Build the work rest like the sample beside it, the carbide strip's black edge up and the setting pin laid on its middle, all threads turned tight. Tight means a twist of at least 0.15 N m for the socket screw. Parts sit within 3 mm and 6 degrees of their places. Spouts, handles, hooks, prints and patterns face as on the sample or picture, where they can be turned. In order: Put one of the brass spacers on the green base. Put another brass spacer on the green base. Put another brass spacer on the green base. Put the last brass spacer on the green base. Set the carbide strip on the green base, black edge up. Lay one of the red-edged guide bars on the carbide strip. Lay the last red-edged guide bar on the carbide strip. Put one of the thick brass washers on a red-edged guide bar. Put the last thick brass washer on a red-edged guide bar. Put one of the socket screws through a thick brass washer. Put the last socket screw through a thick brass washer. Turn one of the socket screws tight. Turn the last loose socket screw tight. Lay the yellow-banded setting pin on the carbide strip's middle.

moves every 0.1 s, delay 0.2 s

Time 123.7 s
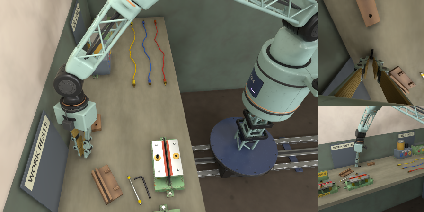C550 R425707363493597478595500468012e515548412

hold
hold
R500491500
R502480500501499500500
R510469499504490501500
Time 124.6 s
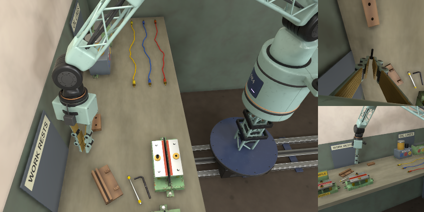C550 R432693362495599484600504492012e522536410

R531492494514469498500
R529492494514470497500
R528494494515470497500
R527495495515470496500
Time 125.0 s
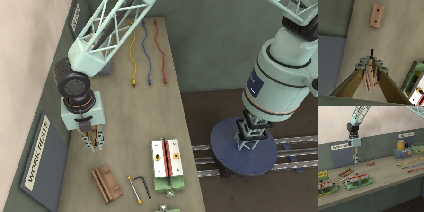C550 R443689360499600499595502531012e528533403

R527494495515470496500
R525494495516470496500
R525495494517470495500
R524495494517471495500
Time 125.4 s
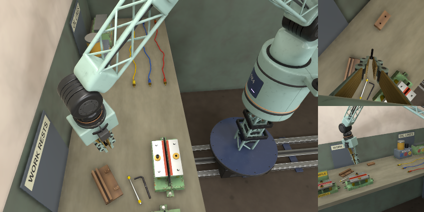C550 R456686357499598521569486571012e536531390

R524495495518472495500
R524495495518472494500
R524497495519472493500
R524497495520473493500
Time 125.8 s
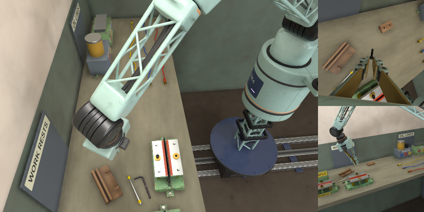C550 R466684355492591541533463587012e544532377

R523497495520474493500
R523496495521474493500
R523496496521474492500
R524497496522475492500
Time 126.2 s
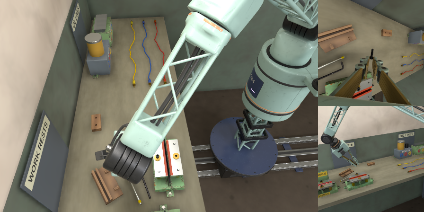C550 R475682353481579559494439579012e553536364

R523497496523477492500
R523498496524477492500
R524497496524478491500
R524497497524478491500
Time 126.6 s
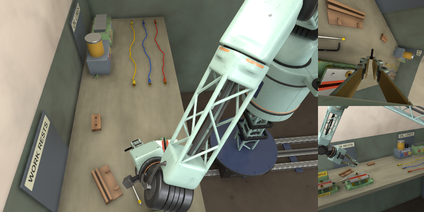C550 R483681352468564570466423554012e560539355

R524498497524479492500
R523497498525480492500
R524497498526481492500
R524497498527482492500
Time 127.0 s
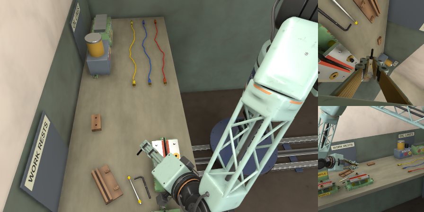C550 R493679350451544575444418511012e571544343

R524497498527482493500
R524496498527483493500
R525497499527484493500
R526497499527484493500
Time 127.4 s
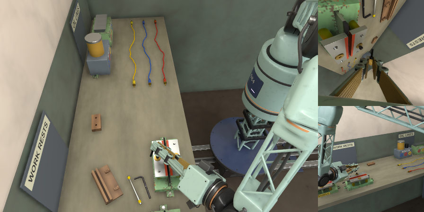C550 R505678349432519570439433459012e584552331

R526496499527484494500
R527497500528485494500
R527499500528486495500
R524506500526487496500
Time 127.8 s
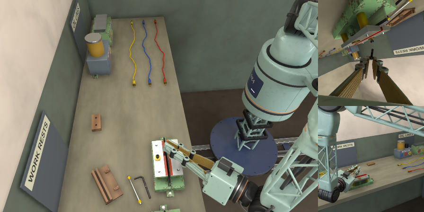C550 R516676349416502555448463423012e595558323

R518514500523489496500
R510518500518493498500
R503516501512496499500
R500510501506499499500
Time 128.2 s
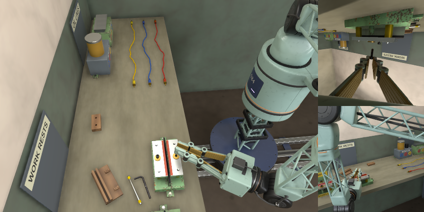C550 R524681349408491538462495407012e602570316

hold
hold
hold
hold
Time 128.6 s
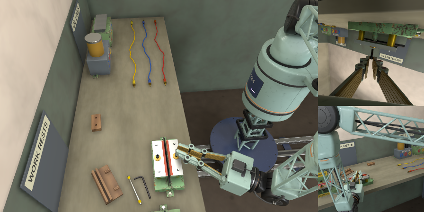C550 R524683349407490536463500407012e601574315

hold
hold
R499499500
hold
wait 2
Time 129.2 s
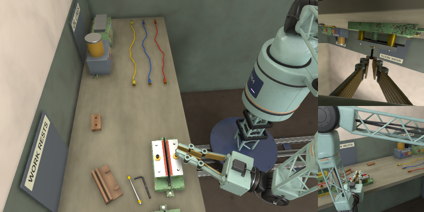C550 R524683349407490537463500407012e601573315

R500502500499500501500
R500503500498500501500
R500505500
R500506501
R500511500
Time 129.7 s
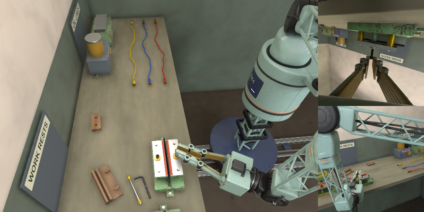C550 R524684349408490537463498407012e601574315

R500515500
R500514500
R500509500
R500504500499499500500
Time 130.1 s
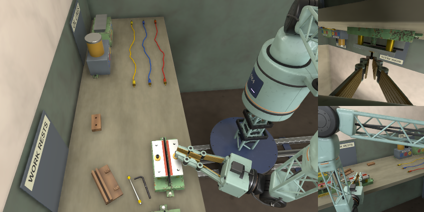C550 R524688349408490537463498407012e601579314

R500502500
hold
R500500500
R500499500500500500510
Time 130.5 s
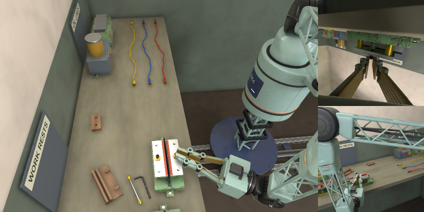C550 R524690349407489536464497407012e600581314

hold
R500500500
hold
R500500500500501500500
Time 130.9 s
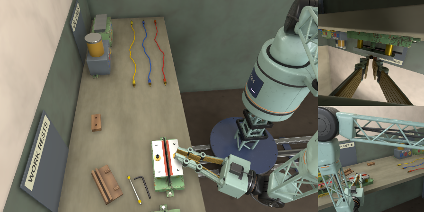C550 R524690349407490536464497407022e600581314

R502495499500502499500
R503490498499504497500
R502488498497511493500
R500491497494517487500
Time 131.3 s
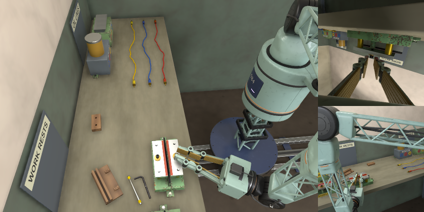C550 R524689349408490538462498407022e601580314

R498493497492520483500
R498493498490519481500
R497493498488517479500
R497493499486516479500
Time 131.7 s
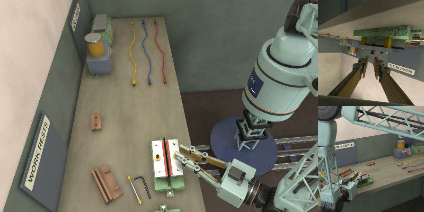C550 R524685348419510558441499419022e601564319

R496494500485514478500
R494496501484512478500
R494496502483511478500
R495498502482510478500
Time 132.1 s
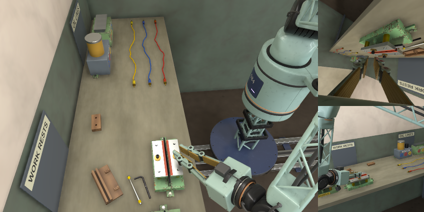C550 R523683347445547569424507435022e592536336

R495499503481508479500
R496499504479507479500
R496500504478506480500
R496501504476505481500
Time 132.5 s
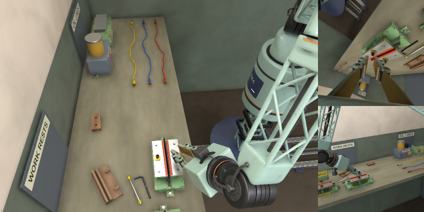C550 R521682348471576558420514441022e582519354

R497502505475504483500
R498502506474504486500
R499503506474503489500
R499505505475503492500
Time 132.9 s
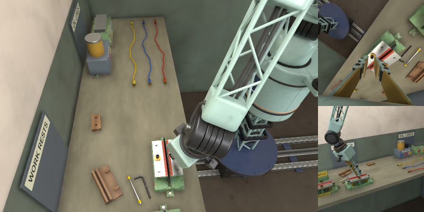C550 R520683349493595529420512441022e572506375

R499505505480502496500
R499504504487501498500
R501502503493501499500
hold
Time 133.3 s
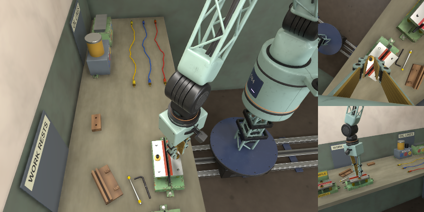C550 R519684351499600502419501441022e567500390

hold
hold
hold
hold
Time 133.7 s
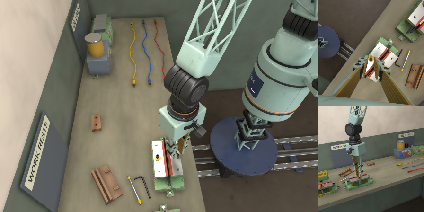C550 R519685351500600500419500442022e567499391

R498506504500500500495
R495510507
R494511508
R495509506
R495505503501499500500
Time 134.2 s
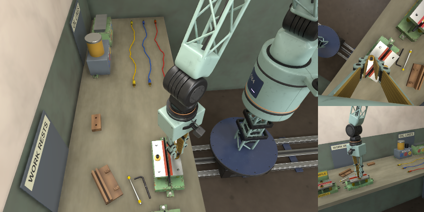C550 R518687353500600500419500442017e564501391

R496502497
R506500485500498500500
R515500476
R517499483500498501500
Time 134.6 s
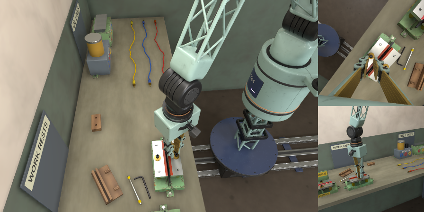C550 R516689354501600501419501441017e563503391

R511499499
R497499516499499500500
R486500523499499500500
R484500517500498499500
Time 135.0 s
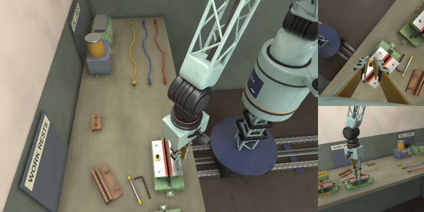C550 R522689349499600501421500439018e566502388

R490500502
R503500484501499500500
R516500478501498500500
R517500484500498501500
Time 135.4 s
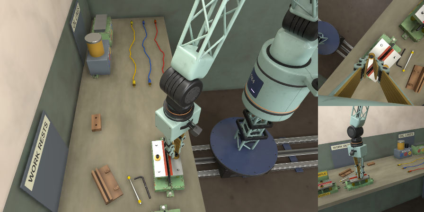C550 R516689354500600500422500437017e563503391

R511500499499498501500
R496499516
R485499522499499500500
R483500516500499499500
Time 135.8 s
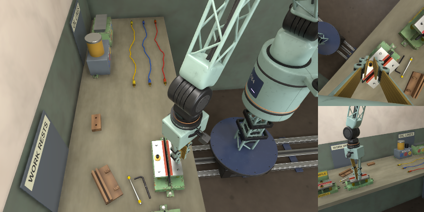C550 R522689349500600501424500435017e567502387

R490500501501498499500
R504500485501498500500
R516500479
R518500485500499501500
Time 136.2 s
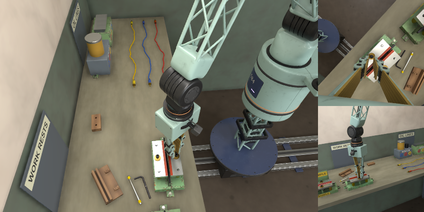C550 R517689353501600500426501433017e563503390

R511500499500498501500
R496500516499498500500
R483500522499498499500
R482500515
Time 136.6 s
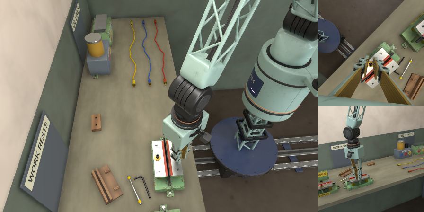C550 R522689349499600500428500431018e566502388

R490500500501499499500
R505499485501498501500
R518500479
R518499486500499501500
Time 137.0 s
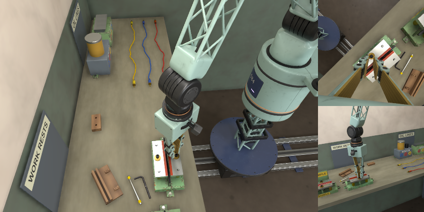C550 R516689353501600500429501429017e563503390

R511499500500498500500
R495500516499498500500
R482500521
R482501514500499499500
